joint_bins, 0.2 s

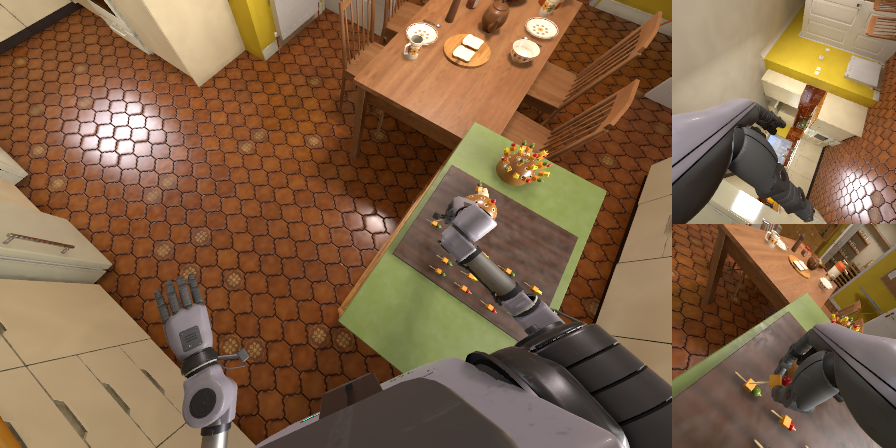R joints -28 37 119 -1 -76 67, 318 -476 110, -10 -3 -99, 69 -72 -5, 3, tips 14 33 124, 21 58 125, 5 45 63, -12 42 56, -28 40 51. L joints -49 23 130 -83 -24 71, 331 315 261, 68 42 -61, -73 29 -62, 96, tips 15 12 123, 26 -105 124, 5 -106 125, -16 -106 122, -40 -102 103. Torso joints 636. Base. Camera 209 -19 840, 29 -11 -95, -35 -94 0

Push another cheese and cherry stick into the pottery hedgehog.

141 127 122 128 118 94 0 128 128 128 128 128 128 128 128 128 128 128 128 128 128 128 128 128 128 128 128 128 255 128 128 128 128 128 128 128 128 128 128 128 128 128 128 128 128 128 128 128
